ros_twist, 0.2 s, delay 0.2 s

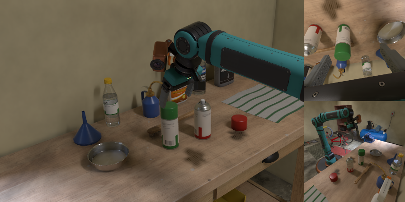R 643 65 268, 42 -4 -91, -1 100 -5, 96. Camera -91 660 707, 75 -51 -43, -59 -81 -6

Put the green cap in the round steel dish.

twist: {linear: {x: 0.082, y: -0.106, z: -0.089}, angular: {x: -0.06, y: -0.54, z: -0.01}}
gripper: {position: 0.096}
